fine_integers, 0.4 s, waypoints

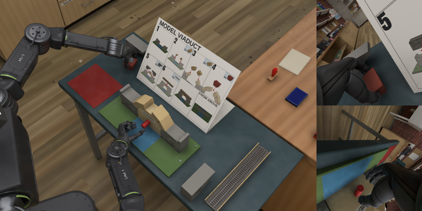R 504 103 64, 91 34 -25, -41 85 -34, 40, tips 13 13 105, 20 65 106, 5 66 106, -8 34 56, -18 33 50. L 589 480 27, 0 0 -100, -72 -70 0, 45, tips 13 -9 105, 20 -67 105, 5 -67 105, -8 -33 53, -17 -33 48. Base. Camera 359 -555 1177, 19 54 -82, 94 -34 -1
50382,10318,6393,-6375,17036,-61,3963,1287,1331,10480,1996,6548,10564,488,6559,10581,-840,3384,5564,-1792,3267,5049,58943,47984,2748,28939,-12213,30,4492,1286,-941,10460,1954,-6685,10523,536,-6700,10497,-816,-3335,5287,-1746,-3301,4785,0,0,0

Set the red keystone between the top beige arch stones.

50375,10309,6400,-6370,17032,-56,3983,1291,1312,10487,1995,6525,10564,486,6526,10559,-872,3390,5568,-1770,3268,5074,59065,48016,5683,28874,-12333,27,2992,1379,-2909,10163,1857,-5536,10434,521,-5649,10331,-816,-3335,5087,-1745,-3301,4585,-10,15,-6
